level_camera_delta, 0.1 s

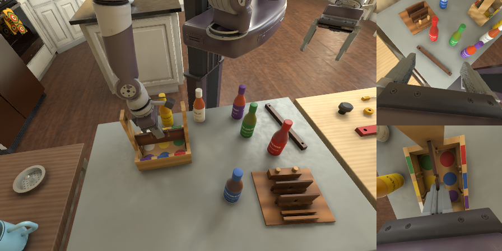R -133 497 402, 21 98 3, 15 0 -99, 5. L 402 314 563, -43 77 -48, -74 0 67, 94. Base. Camera 614, -5 75 66, 100 7 0

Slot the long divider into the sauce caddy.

R499508500500500500495 L500500500500500500500 B500500500
